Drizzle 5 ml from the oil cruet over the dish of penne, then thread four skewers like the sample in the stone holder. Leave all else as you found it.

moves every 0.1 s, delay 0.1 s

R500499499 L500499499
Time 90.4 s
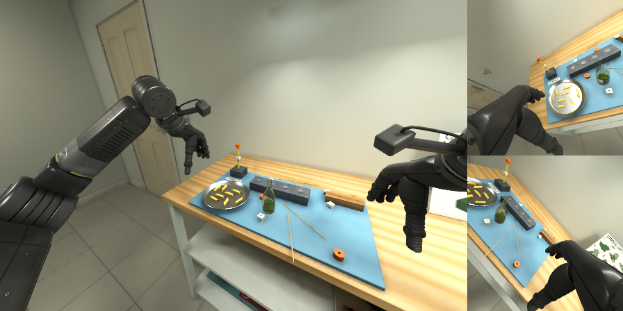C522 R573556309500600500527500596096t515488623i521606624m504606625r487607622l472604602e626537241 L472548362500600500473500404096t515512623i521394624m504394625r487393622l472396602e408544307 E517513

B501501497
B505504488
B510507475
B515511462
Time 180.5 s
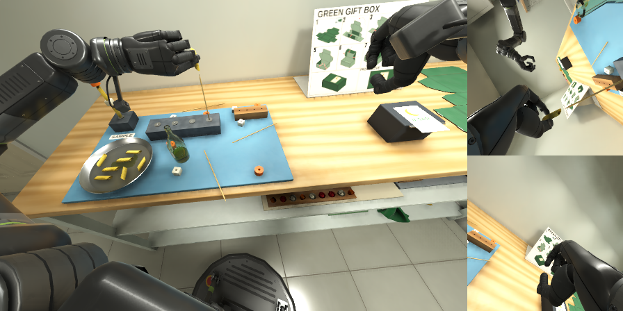C552 R562535322511589544500455589005t517532606i518562608m506543574r490540566l478539559e625528246 L475536358557516581418505557001t515466625i516443625m506456573r491459564l479461558e376547281 E520543

L501509497502500499500
L501510497
L501510498
L501511499
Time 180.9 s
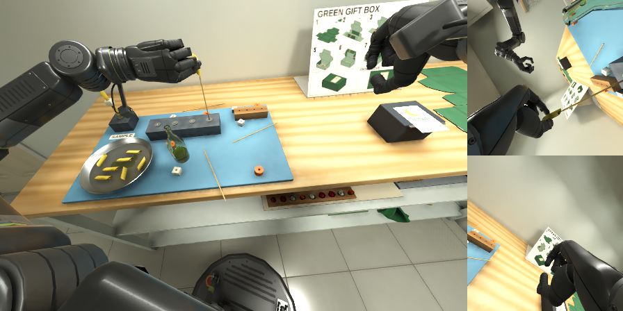C552 R562535322511589544500455589005t517532606i518562608m506543574r490540566l478539559e625528246 L475540357557514581418505557001t515466625i516443625m506456573r491459564l479461558e376548280 E520543

L501515499
L500521498
L500527498
L500530499499500501500
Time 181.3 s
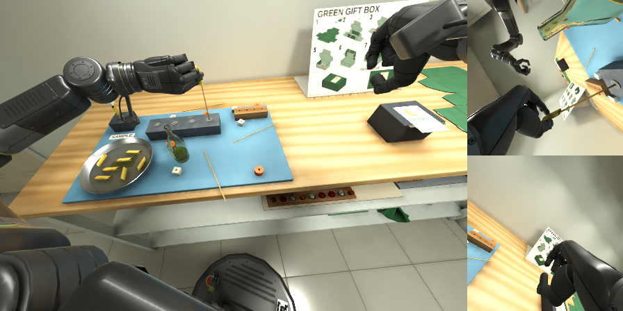C552 R562535322511589544500455589005t517532606i518562608m506543574r490540566l478539559e625528246 L475548357557514581418505557001t515466625i516443625m506456573r491459564l479461558e375549279 E520543

L501530499497500503500
L501530499494500505500
L501529499493500506500
L501528500492500506500
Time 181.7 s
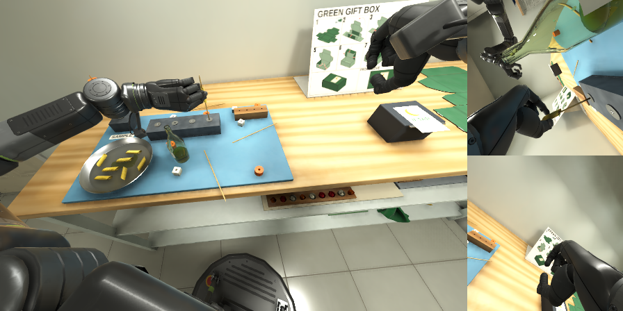C552 R562535322511589544500455589005t517532606i518562608m506543574r490540566l478539559e625528246 L475561357556521580418504557001t515466625i516443625m506456573r490459564l479461558e375550278 E520543

L501529500491500506500
L501526499492500506500
L501522499494500505500
L501512499496500503500
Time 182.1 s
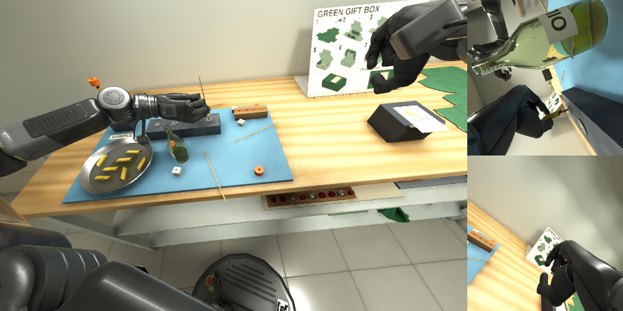C552 R562535322511589544500455589005t517532606i518562608m506543574r490540566l478539559e625528246 L476574357554535577417504556001t515466625i516443625m506456573r491459564l479461558e376551281 E520543

hold
hold
hold
L500498498t500499500i500501500
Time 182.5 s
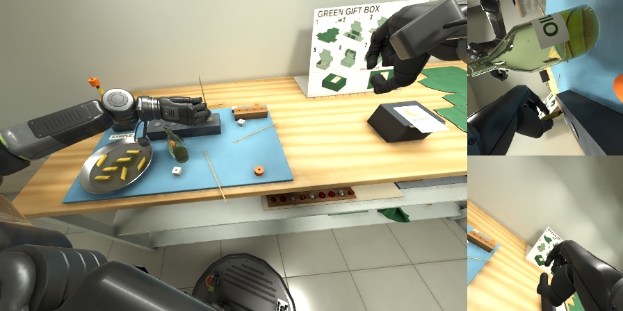C552 R562535322511589545500455589005t517532606i518562608m506543574r490540566l478539559e625528246 L476576357553538576417504556001t515466625i516443625m506456573r491459564l479461558e376551282 E520543

L499498497t499500500i500501500
Lt500501500i500499500
L499497497t500502500i500498500
L497496493t500504500i499495500
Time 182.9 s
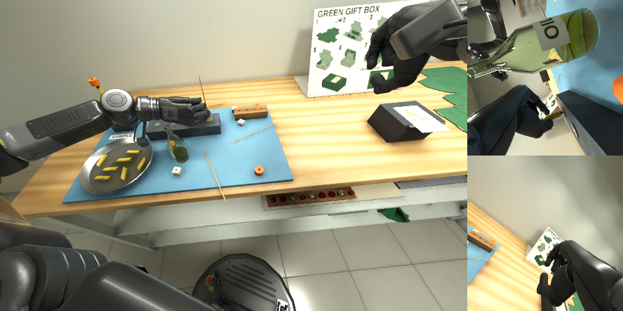C552 R562535322511589544500455589005t517532606i518562608m506543574r490540566l478539559e625528246 L475576357553538576417504556002t515467625i516443625m506456572r490459564l479461558e376551281 E520543

L493493489i499493500m500500501r500500501l500500501
L488484485498499500500
L484475484494499501500m500500501
L484466492489499503500
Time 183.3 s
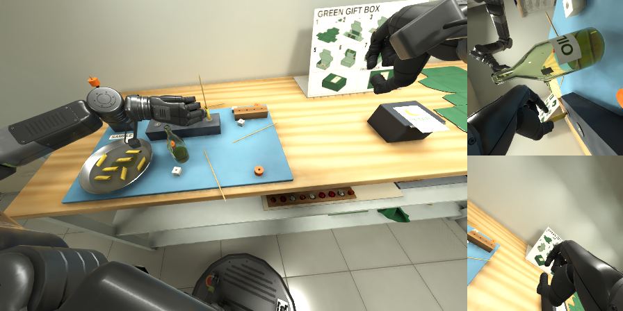C552 R562535322511589544500455589005t517532606i518562608m506543574r490540566l478539559e625528246 L471572352553540575417505555009t514470625i515437625m506456573r491459565l479461559e374551276 E520543

L486458503484499504500
L488455509481498504500
L489455510480497504500
L490457508481496504500e513487525
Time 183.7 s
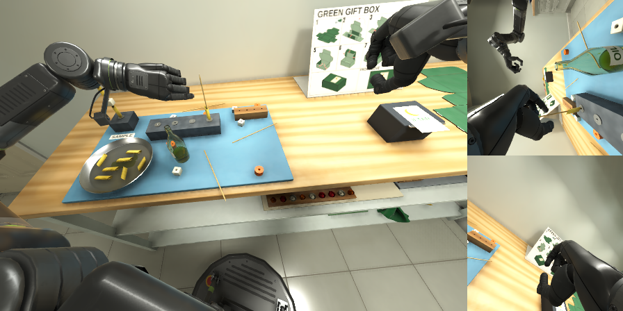C552 R562535322511589545500455589005t517532606i518562608m506543574r490540566l478539559e625528246 L465556353549559565415514551009t514470625i515436625m506456574r491459565l479461559e375549278 E520543

L491459506482494504500
L493464503483491504500
L496468501484489503500
L498473499486487503500
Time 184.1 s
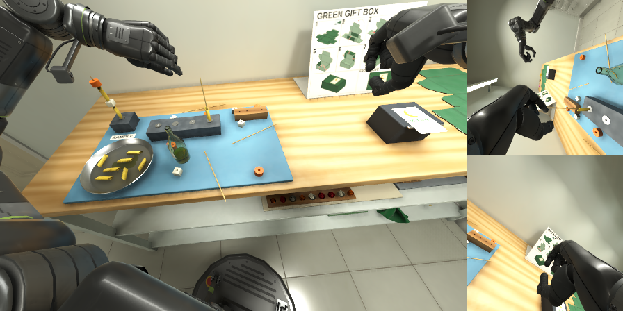C552 R562536323511589544501455589005t517532606i518562608m506543574r490540566l478539559e625528246 L461541356540576552410521538009t514470625i515436625m506456574r491459565l479461559e380544288 E520543

L499477496487486503500
L500482494489485503500e504485500
L501483494490483502500
L502485494490483502500
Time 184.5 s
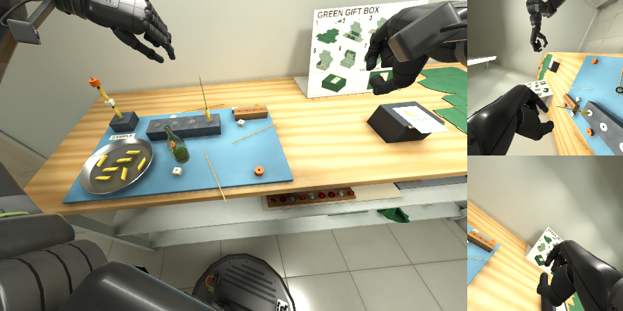C552 R562536322511589544500455589005t517532606i518562608m506543574r490540566l478539559e625527246 L459533354526586544404522514009t514470625i515436625m506456574r491459565l479461559e383538291 E520543

L502486494489484502500
L501486495489484501500
L500487496489484500500
L500488497489484499500
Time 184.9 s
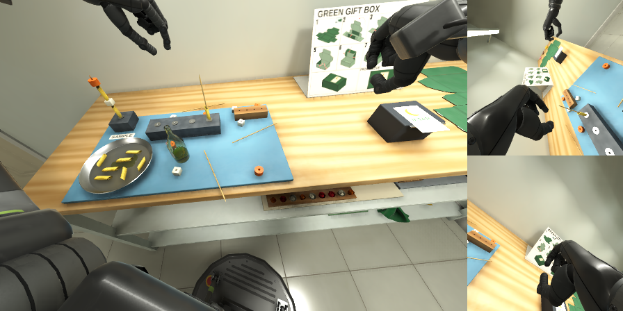C552 R562535322511589544500455589005t517532606i518562608m506543574r490540566l478539559e625528246 L459527352515593534403521488009t514470625i515436625m506456574r491459565l479461559e385534292 E520543

L499488499489484498500
L498489500489484498500
L498490500489484497500
L498491500489484497500e503489499
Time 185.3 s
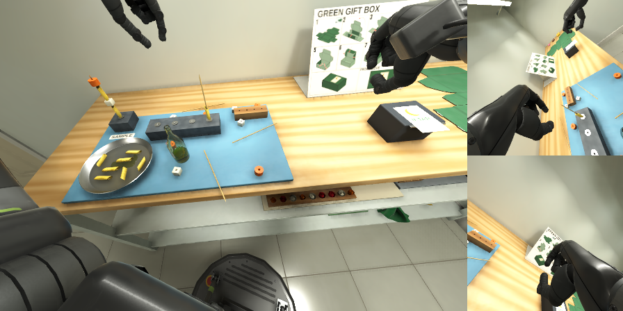C552 R562535322511589544500455589005t517532606i518562608m506543574r490540566l478539559e625528246 L458523352512597522409519463009t514470625i515436625m506456574r491459565l479461559e387530294 E520543

L498491500489484496500e503490499
L498491500489484496500
L498492501489484496500
L498493501490485497500
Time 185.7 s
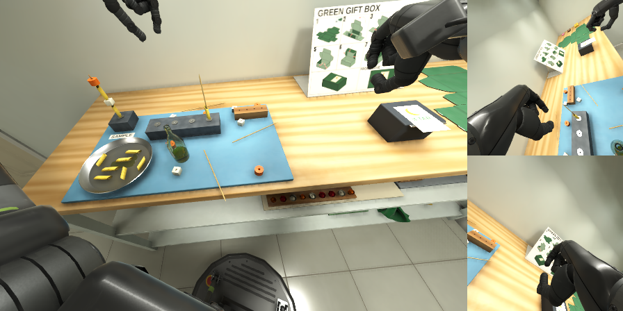C552 R562535322511589545500455589005t517532606i518562608m506543574r490540566l478539559e625527246 L457520352514599509422516440009t514470625i515436625m506456574r491459565l479461559e388526294 E520543

L497495501490484497500
L497499500491483497500
L497502500492483497500
L497506500493482497500
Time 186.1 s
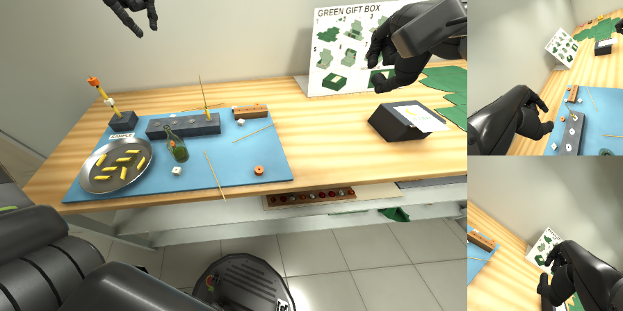C552 R562535322511589545500455589005t517532606i518562608m506543574r490540566l478539559e625527246 L456519352518598498439510421009t514470625i515436625m506456574r491459565l479461559e389524294 E520543

L497509499494481497500
L497513499496481498500
L497516499497481499500
L498518499497481499500e493504493
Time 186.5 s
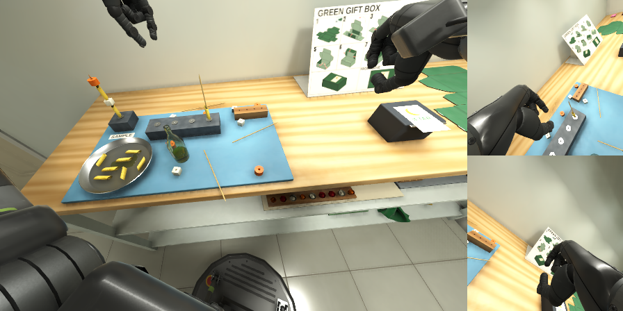C552 R562535322511589545500455589005t517532606i518562608m506543574r490540566l478539559e625527246 L455524353523597496463505407009t514470625i515436625m506456574r491459565l479461559e387526292 E520543

L498519498497481499500
L498518498497482499500
L498518499498483499500
L498514499498486500500
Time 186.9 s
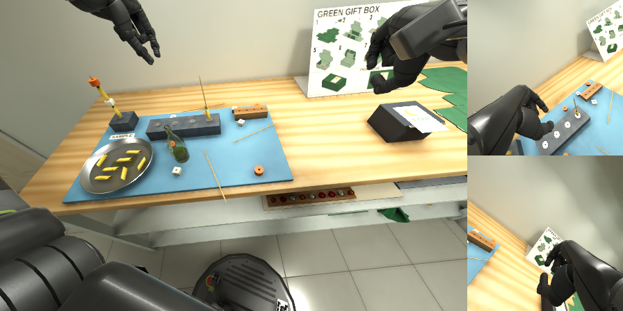C552 R562535322511589545500455589005t517532606i518562608m506543574r490540566l478539559e625528246 L454533353525597499489501401009t514470625i515436625m506456574r491459565l479461559e385529290 E520543

L499510498499490500500
L500504498500495500500
L501501498500498500500
hold
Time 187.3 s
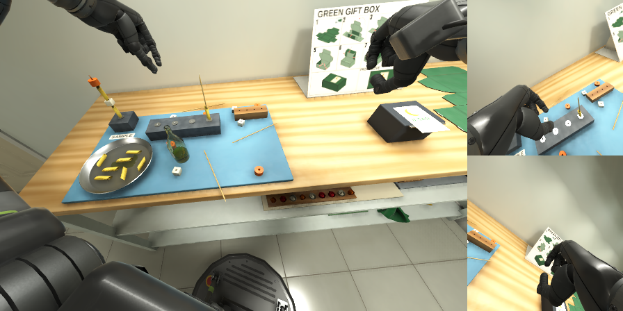C552 R562536322511589544500455589005t517532606i518562608m506543574r490540566l478539559e625528246 L453537353525597501501500400009t514470625i515436625m506456574r491459565l479461559e384530290 E520543

hold
L500498499
B500500503
B500500510
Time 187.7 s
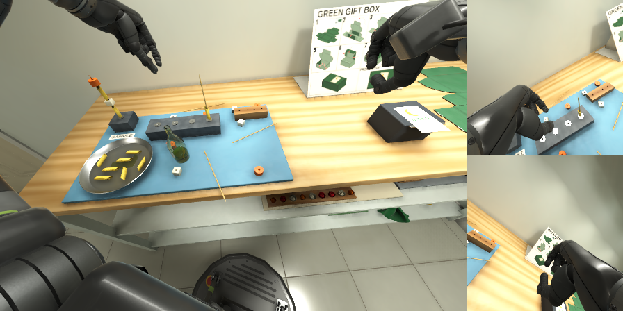C552 R562535322511589544500455589005t517532606i518562608m506543574r490540566l478539559e625528246 L453537353525597500502500400009t514470625i515436625m506456574r491459565l479461559e384530290 E520543

B500500521
B500500532
B500500542
B500500551
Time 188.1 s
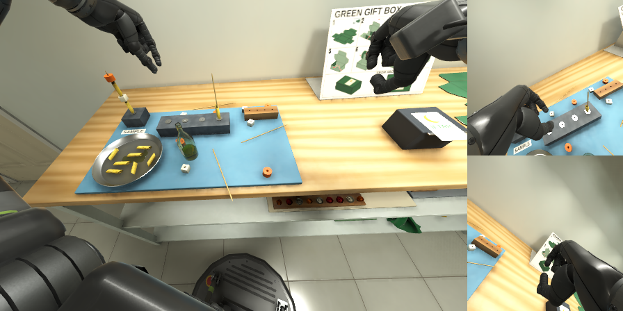C552 R562535322511589545500455589005t517532606i518562608m506543574r490540566l478539559e625528244 L453536353525597500502500400009t514470625i515436625m506456574r491459565l479461559e385530292 E520543

B500501560
B500501566
L500499499 B499501572
B499500576
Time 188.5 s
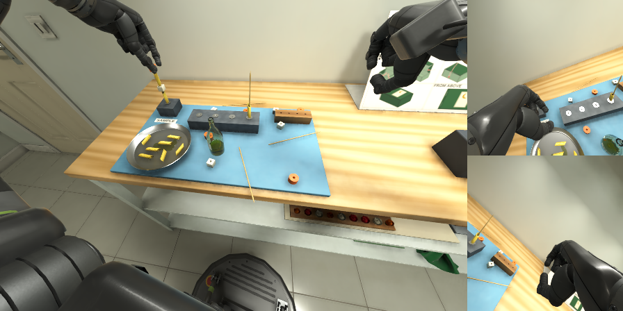C552 R562535322511589544500455589005t517532606i518562608m506543574r490540566l478539559e626528242 L453536353525597500502500400009t514470625i515436625m506456574r491459565l479461559e386530293 E520543

B500500577
B500500577
B500501577
B500501575
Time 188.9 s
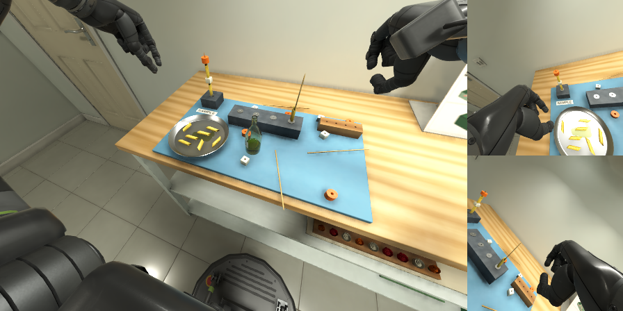C552 R562535322511589544501455589005t517532606i518562608m506543574r490540566l478539559e626527242 L453537353525597500502500400009t514470625i515436625m506456574r491459565l479461559e387530293 E520543

B500500570
B500500565
B500500557
B500501549
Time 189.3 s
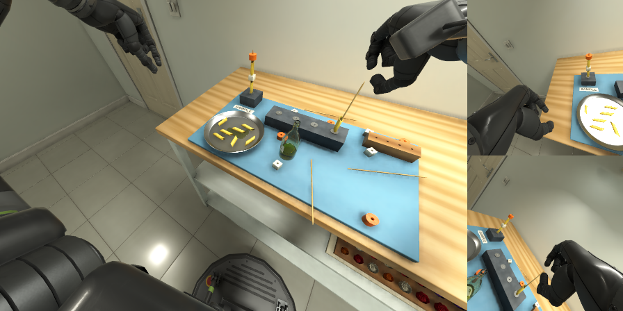C552 R562535322511589544500455589005t517532606i518562608m506543574r490540566l478539559e626528243 L453536353526597500502500400009t514470625i515436625m506456574r491459565l479461559e386530293 E520543

B500501539
B500500528
B499500518
hold
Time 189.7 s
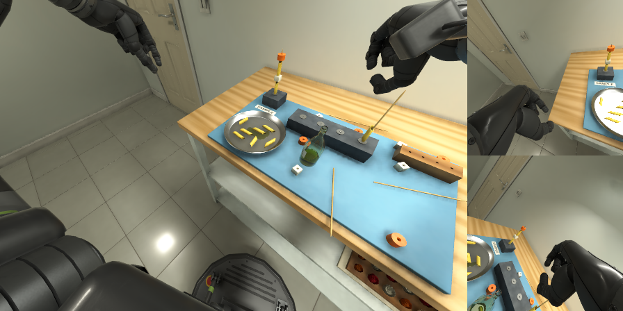C552 R562535322511589544500455589005t517532606i518562608m506543574r490540566l478539559e625528245 L453537353526597500502500400009t514470625i515436625m506456574r491459565l479461559e385530291 E520543

hold
hold
hold
hold
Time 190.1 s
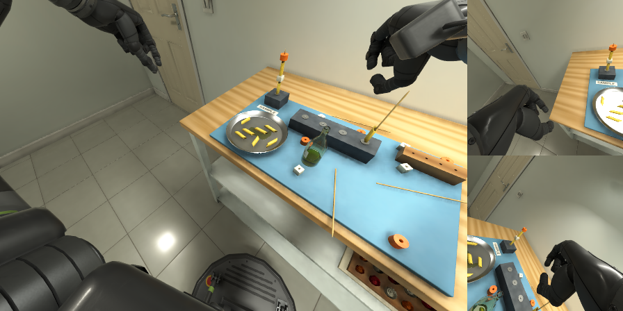C552 R562535322511589545500455589005t517532606i518562608m506543574r490540566l478539559e625528246 L453537353525597500502500400009t514470625i515436625m506456574r491459565l479461559e384530290 E520543

hold
E498499
E481495
E453487
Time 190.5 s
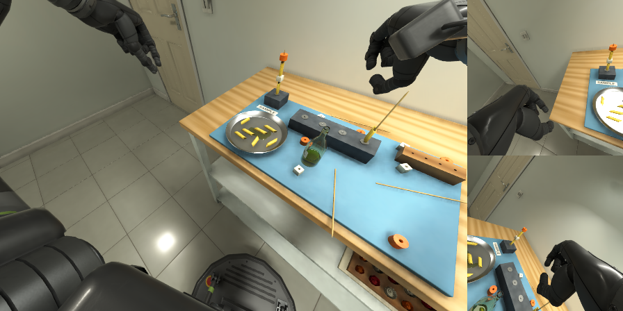C552 R561536323511589545500455589005t517532606i518562608m506543574r490540566l478539559e625528247 L452537353525597501502500400009t514470625i515436625m506456574r491459565l479461559e384530289 E520543

E424478
E407473
E411474
E437482
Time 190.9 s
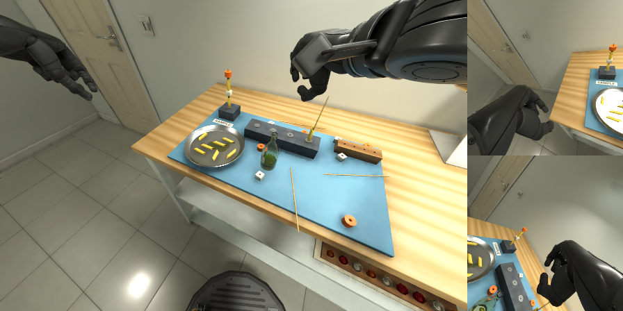C547 R530537334497589546473455585005t517532606i518562608m506543574r490540566l478539559e614529282 L417538330524597508533500406009t514470625i515436625m506456574r491459565l479461559e372531249 E502538

hold
hold
hold
hold
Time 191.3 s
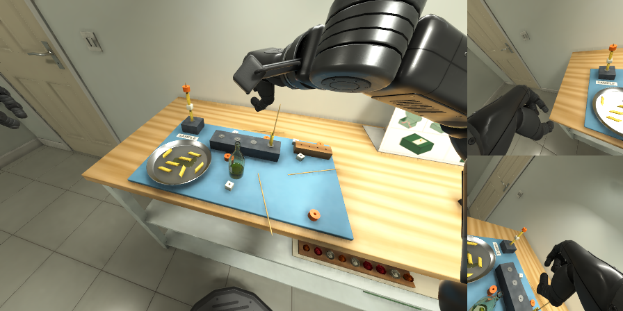C544 R513538337489589545459455580005t517532606i518562608m506543574r490540566l478539559e604530298 L402539314522597512548500412009t514470625i515436625m506456574r491459565l479461559e370532227 E492535

hold
hold
R506497508497503501500
R511496518493505503500
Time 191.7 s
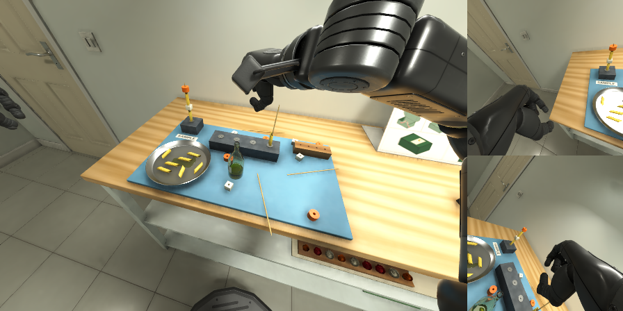C544 R513538337489589544459455580005t517532606i518562608m506543574r490540566l478539559e604530298 L402539314522597512548500412009t514470625i515436625m506456574r491459565l479461559e370532226 E492535

R515496528489508504500
R519498535487510505500
R521503541486511505500
R523510544485511505500
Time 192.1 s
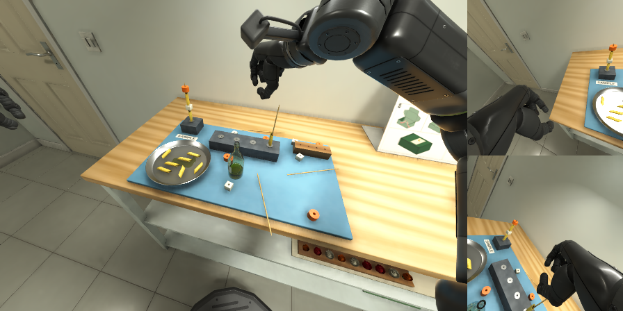C544 R519537350489595530472468590005t517532606i518562608m506543574r490540566l478539559e604531299 L402539314522597512548500412009t514470625i515436625m506456574r491459565l479461559e371532226 E492535

R523519544486510505500e496508505
R523528544487510505500
R522536540490508504500
R519542535492506503500
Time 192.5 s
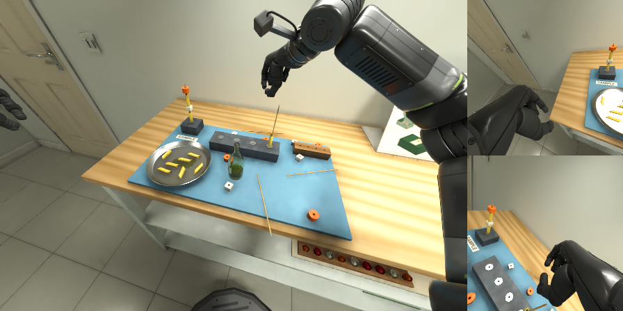C544 R528547368485598512487486598005t517532606i518562608m506543574r490540566l478539559e601535302 L402539314522597512548500412009t514470625i515436625m506456574r491459565l479461559e370532226 E492535

R517545531494505502500
R515548528496504502500
R514549525497503501500e500520503
R514550524497503501500e499519503
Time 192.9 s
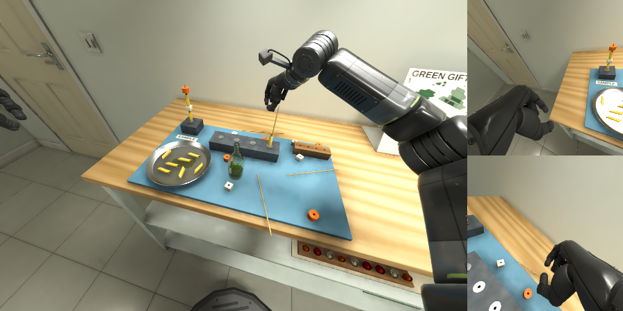C544 R534567381483598504494495600005t517532606i518562608m506543574r490540566l478539559e601544304 L402539314522597512548500412009t514470625i515436625m506456574r491459565l479461559e370532226 E492535

R513548522498503501500e497520503
R511544520498502501500e495519503
R509536516498502501500
R507526511
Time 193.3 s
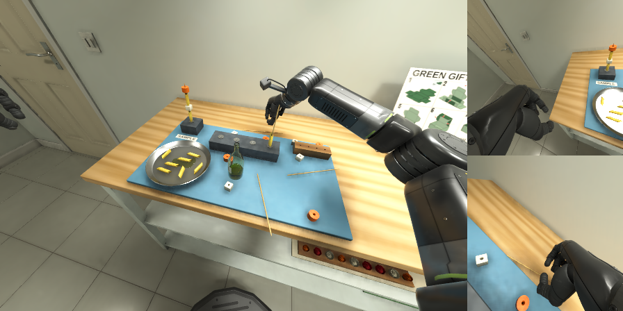C544 R539586390481598500497499600005t517532606i518562608m506543574r490540566l478539559e599552305 L402539314522597512548500412009t514470625i515436625m506456574r491459565l479461559e370532226 E492535

R504512506
hold
hold
hold
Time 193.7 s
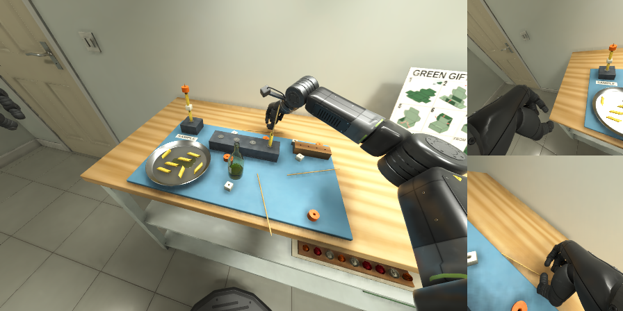C544 R540592392481598500498500600005t517532606i518562608m506543574r490540566l478539559e598555306 L402539314522597512548500412009t514470625i515436625m506456574r491459565l479461559e370532226 E492535

R501499499
R500503499
R498511499
R496516500500501500500
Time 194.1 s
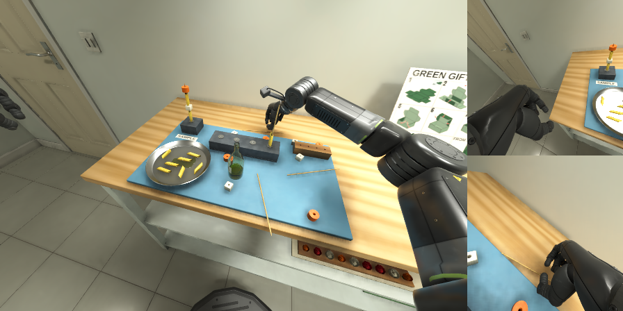C544 R540593392481598500498500600005t517532606i518562608m506543574r490540566l478539559e598555306 L402539314522597512548500412009t514470625i515436625m506456574r491459565l479461559e370532226 E492535

R496517500
R497514499
R499512499
R499508499
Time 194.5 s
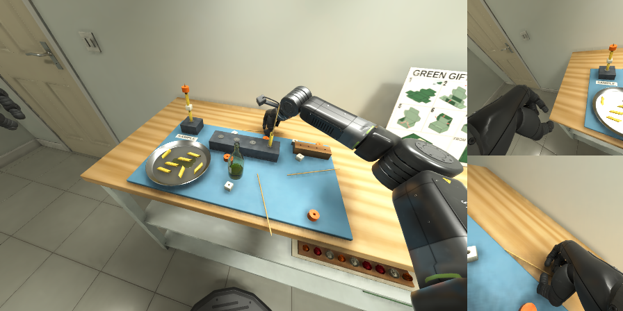C544 R538600392481598500499500600005t517532606i518562608m506543574r490540566l478539559e597558306 L402539314522597512548500412009t514470625i515436625m506456574r491459565l479461559e370532226 E492535

hold
R500504499499500500500t501500501
Rt501500501
hold
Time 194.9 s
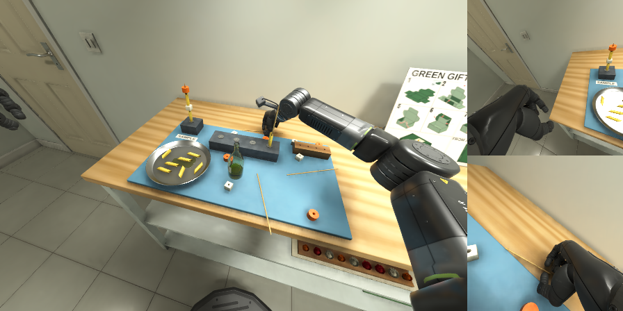C544 R538600393481598500499500600004t517533605i518562608m506543574r490540566l478539559e597559307 L402539314522597512548500412009t514470625i515436625m506456574r491459565l479461559e370532226 E492535

Rt501502501i500497500
Rt500504501i500495500
Ri500495500
Ri501495500
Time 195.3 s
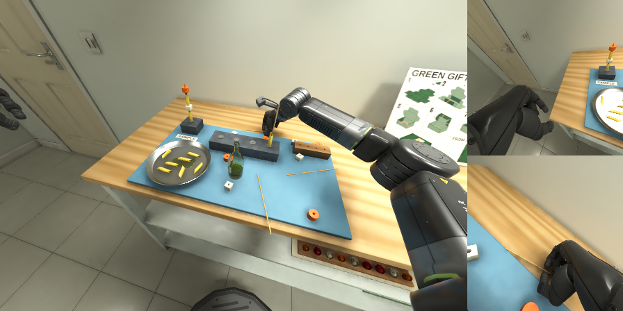C544 R538600393481598499499500600002t517534606i518558608m506543574r490540566l478539559e597559307 L402539314522597512548500412009t514470625i515436625m506456574r491459565l479461559e370532227 E492535

Rt501503500i501495500
Ri501495500
Rt501503500i500496499
Rt501503501i499500500
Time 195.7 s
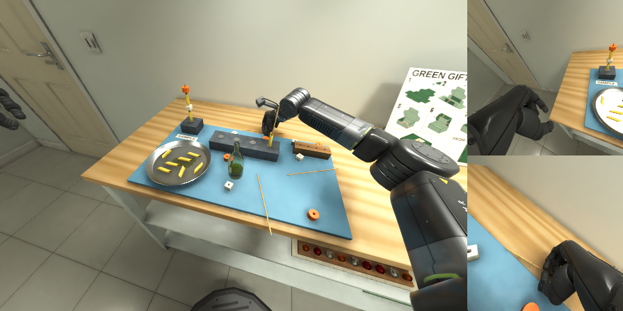C544 R538600393481598499499500600000t517536606i519553608m506543574r490540566l478539559e597559306 L402539314522597512548500412009t514470625i515436625m506456574r491459565l479461559e370532226 E492535

R501502500t500503501
R501498500t500504500i500501500
R501492499t500505500
R501484499t500501499i500498499
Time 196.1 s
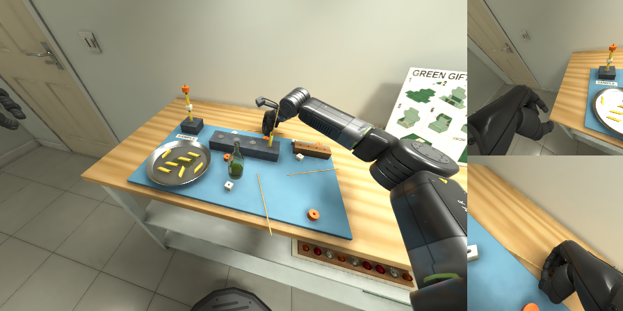C544 R538600393481598499499501600000t517539607i519553608m506543575r490540566l478539559e596559306 L402539314522597512548500412009t514470625i515436625m506456574r491459565l479461559e370532226 E492535

R501479499t501503498i501495498m500500497r500501498l501500498
R501485498t501503497r500500497
R501494499i501496498m500500497l501500497
Rm500500497r500500497l501500497
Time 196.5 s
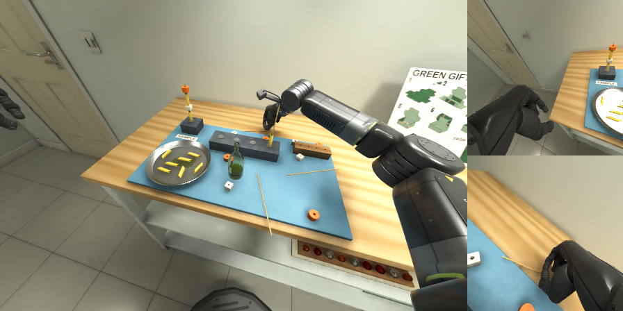C544 R538594392481598500499500600000t518540606i519551608m506543572r490540564l479539558e597557306 L402539314522597512548500412009t514470625i515436625m506456574r491459565l479461559e370532226 E492535

Rm500500497r500500497
Rm500500497r500500497l500500498
Rt500502499i500498499r500500499
Rt500498500i499503500m500500502r500500502l500500501
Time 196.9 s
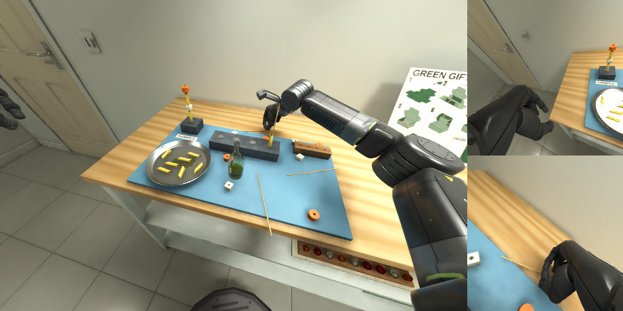C544 R538594393481598500499500600000t518540606i520551607m506543568r491540560l479539555e597557306 L402539314522597512548500412009t514470625i515436625m506456574r491459565l479461559e370532226 E492535

Rt500494500i499508500m500500505r499501504
Rt500493500i499509500r500500503l500501504
Rr500500502
Rm500500502r500500502l500500503
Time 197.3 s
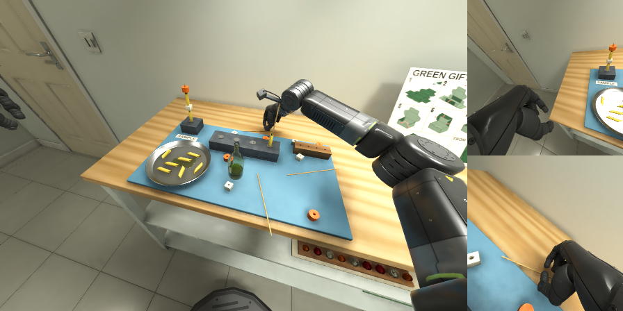C544 R538594393481598500499500600002t518534606i518559607m506543573r490540564l479539557e597557306 L402539314522597512548500412009t514470625i515436625m506456574r491459565l479461559e370532226 E492535

hold
Rr500500502
hold
hold
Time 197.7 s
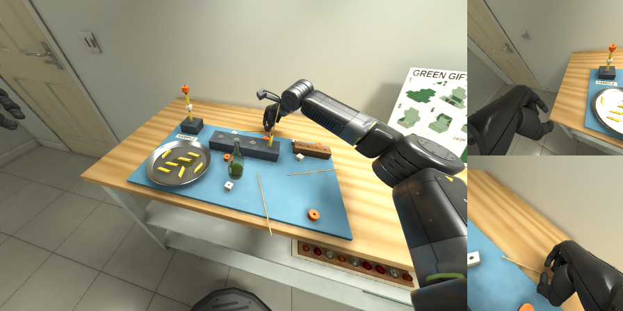C544 R538594393481598500499500600004t517533606i518561608m506543574r490540566l479539560e597557306 L402539314522597512548500412009t514470625i515436625m506456574r491459565l479461559e370532226 E492535

R503495500500497500500
R505492500501494501500
R505491501501493501500e503495499
R505494500500493501500
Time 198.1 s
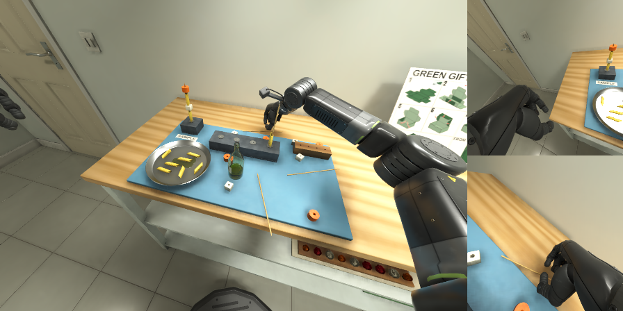C544 R539593393481598499494500600004t517533606i518561608m506543574r490540566l479539560e597556306 L402539314522597512548500412009t514470625i515436625m506456574r491459565l479461559e370532226 E492535

R503495500
hold
hold
hold
